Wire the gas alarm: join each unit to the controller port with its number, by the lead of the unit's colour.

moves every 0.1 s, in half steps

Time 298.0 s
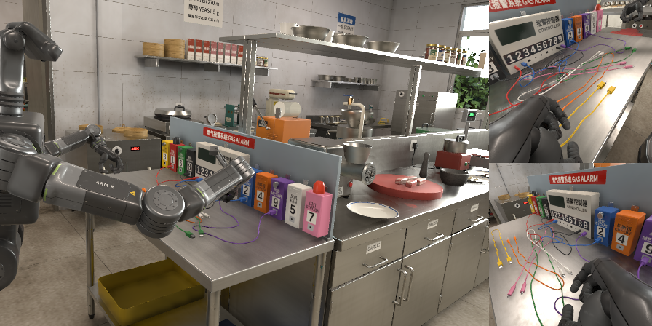C513 R476598553437574522533501594010t518529606i517565608m507543574r490540566l479540559e454576461 L360610654506586450401500488010t517471606i518435607m507457574r490460566l478461560e299584612

B502460483
B501474489
B500487494
B501491495
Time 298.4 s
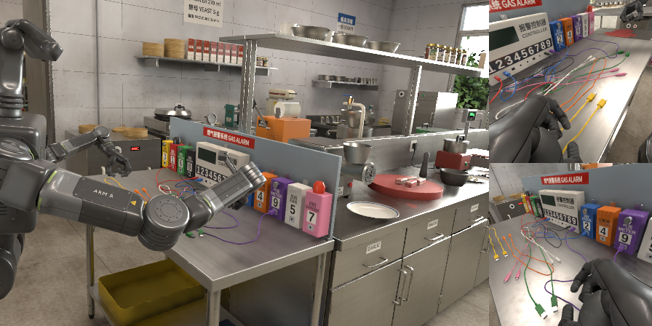C513 R483598540437574524536500593010t518529606i517565608m507543574r490540566l479540559e459576446 L370610645504587450400500491010t517471606i518435607m507457574r490460566l478461560e309583603

B504484492
B507469486
B510455480
B512444476
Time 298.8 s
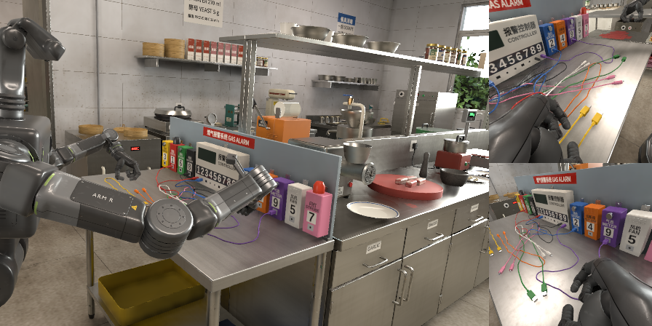C513 R491598528439575525539501592010t518529606i517565608m507543574r490540566l479540559e464576432 L382611637503586449400501495010t517471606i518435607m507457574r490460566l478461560e320584595

B512438473
B512436472
B512438472
B512444475
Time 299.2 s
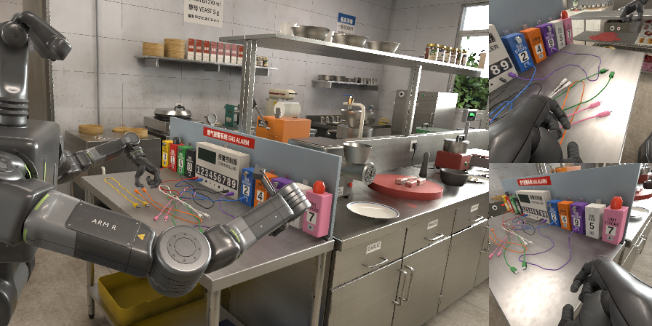C513 R510598494441574531546501589010t518529606i517565608m507543574r490540566l479540559e475576402 L409610611499587450400500503010t517471606i518435607m507457574r490460566l478461560e344584576

B510452478
B508464483
B505477489
B502490496
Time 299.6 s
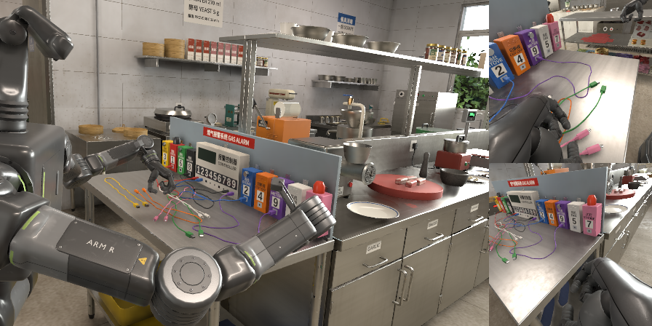C513 R520598472442574534551500586010t518529606i517565608m507543574r490540566l479540559e481576383 L426610594496587450400500508010t517471606i518435607m507457574r490460566l478461560e359583563

hold
hold
hold
hold
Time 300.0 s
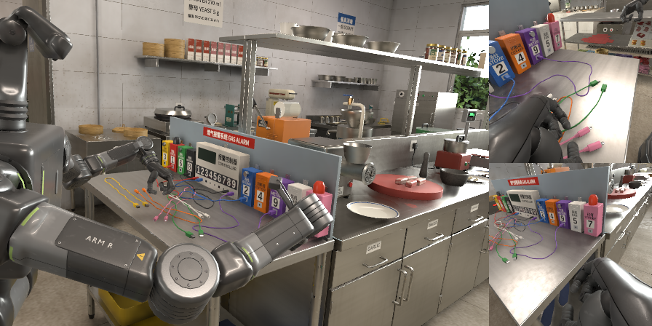C513 R519598473442575533551501586010t518529606i517565608m507543574r490540566l479540559e481576382 L425611595496586450400500508010t517471606i518435607m507457574r490460566l478461560e359583562

hold
hold
hold
hold
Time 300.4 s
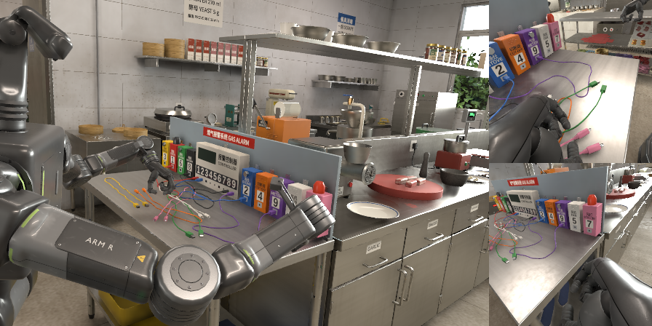C513 R520598472442574534551501586010t518529606i517565608m507543574r490540566l479540559e481576382 L426610594496586450400500508010t517471606i518435607m507457574r490460566l478461560e359584562

hold
hold
L498500496
L497514488t500498499i500502499
L495534476t501493498i501506498m500500498r500500498l500500498
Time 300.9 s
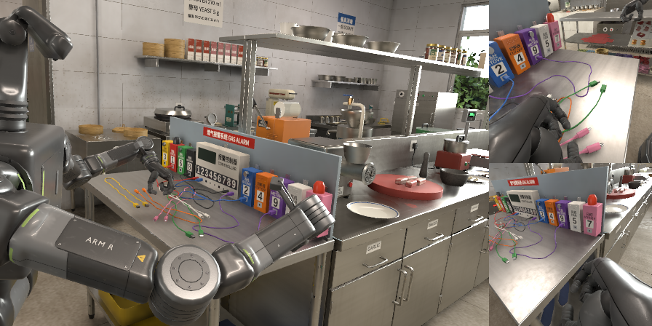C513 R520598473442574534551501586010t518529606i517565608m507543574r490540566l479540559e481576382 L426611594496586450400500508010t517471606i518436607m507457574r490460566l478461560e359584562

L494556465500502500500t500497499i500502499m499500500r499500500l501500500
L492570458t501493498i501506498m500500498r500500498l501500498
L492568461t500503502i500497502m500500501r500500501l500500501
L493560470502502501500
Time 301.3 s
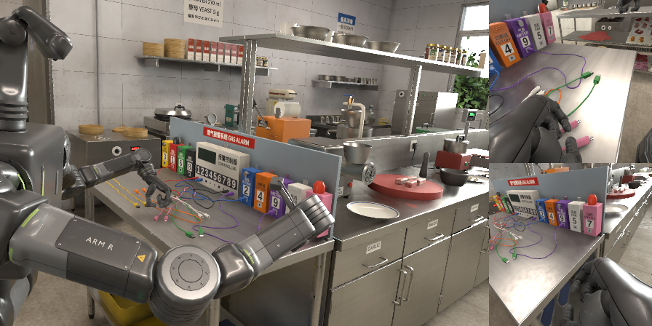C513 R520598473442574534551501586010t518529606i517565608m507543574r490540566l479540559e481576382 L425623587496586450400500509002t518465605i518440606m506457573r490460565l479461558e355592557

L495544481i499496502
L493534490
L491524495
L490518497
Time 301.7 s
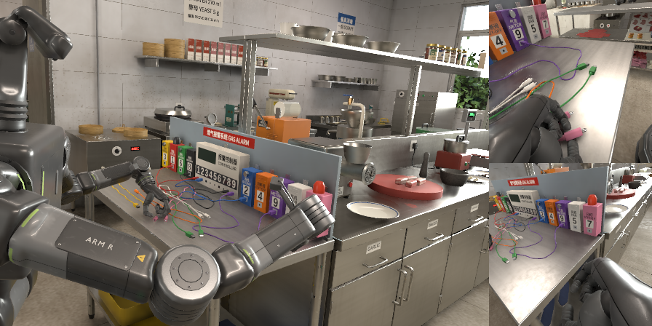C513 R520598472442574534551501586010t518529606i517565608m507543574r490540566l479540559e481576382 L424630585495587450400500510008t518469607i518437608m506457574r490460566l478461560e354595554

hold
hold
hold
Lt499501500
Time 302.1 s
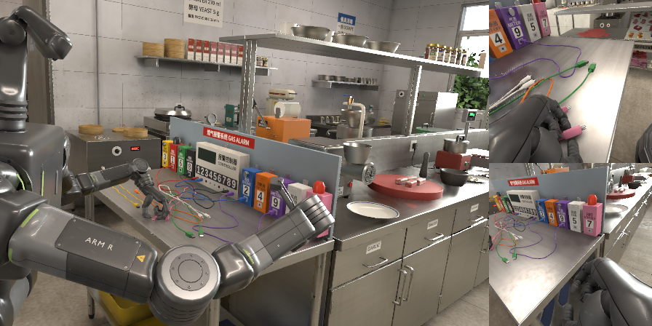C513 R520598472442574534551501586010t518529606i517565608m507543574r490540566l479540559e481576382 L423632585495587451400500510008t518469606i518437608m506457574r490460566l478461560e354596554

L498504499t499495500i500505500
L503504500
L506504499
Lt499499500
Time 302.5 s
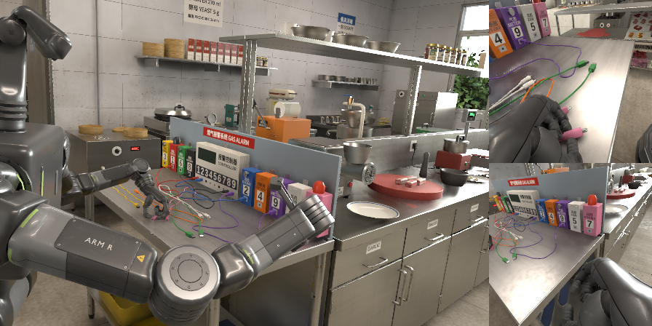C513 R520598472442574534551501586010t518529606i517565608m507543574r490540566l479540559e481576382 L423632585495587451400500510002t518466606i518441607m506457574r490460566l478461560e355596554

Lt500496497i501506497m500500499r500500499l501500499
Lt501488493i503512493m500500497r500500497l501500497
L500504497t502482489i504517489m500500497
Lt501482490i502517490m500500497r500500497l501500497
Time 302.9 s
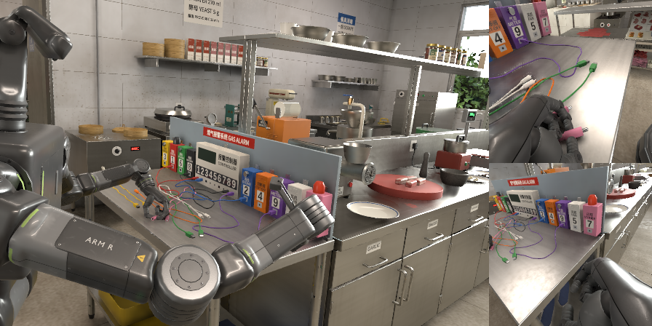C513 R520598473442574534551501586010t518529606i517565608m507543574r490540566l479540559e481576382 L424632585495587451400500510000t519465605i521443606m506457571r490460563l479461557e355596554

L500488497m500500497r500500497
L500466497m500500497r500500497l500500498
L507440498500492500500m500500497r500500497l500500498
L518422499500478500500t501486493i502513493m500500497l500500498
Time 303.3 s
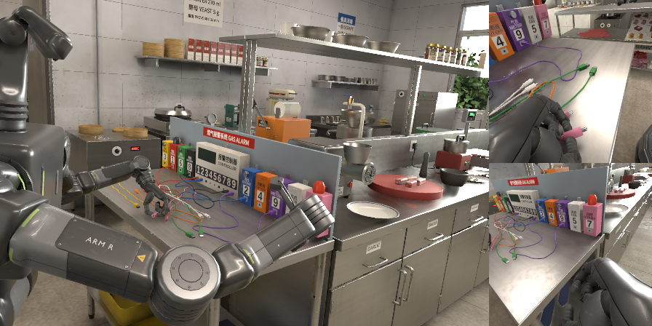C513 R520598473442574534551501586010t518529606i517565608m507543574r490540566l479540559e481576382 L424628585496587450400500508000t518464605i519443607m506457567r490460560l479461555e354595555

L532428497500462500500t501491495i502509495m500500497r500499497l500499498
L541448496502448501500t501493496i501507496m500500497l500499498
L545474497502440501500
L547488498500438503500m500499498r499499499l500499499
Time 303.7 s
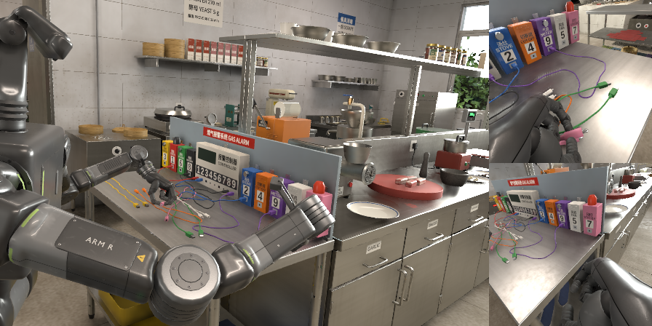C513 R520598472442574534551501586010t518529606i517565608m507543574r490540566l479540559e481576382 L432618585510587452402499478000t518465606i520443607m506457564r490459557l479460552e351596552

L548494497500438503500
L549498495502438504500
L548500494503438502500m500499500r500499499l500499499
L548498494502438501500
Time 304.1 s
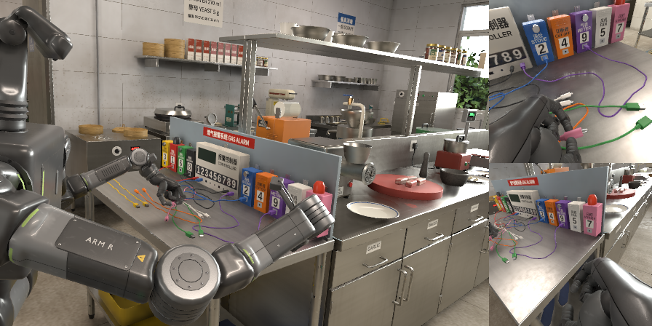C513 R520598473442574534551501586010t518529606i517565608m507543574r490540566l479540559e481576382 L442618585525588460419497442001t518465606i520443607m506455563r490458556l478459551e349601548

L548496494502438501500t501490495i501509495r500498499
L549496495502436501500t501492496i500507496
L552498495502436501500t501491496i500508496
L552498495502436501500t501492496
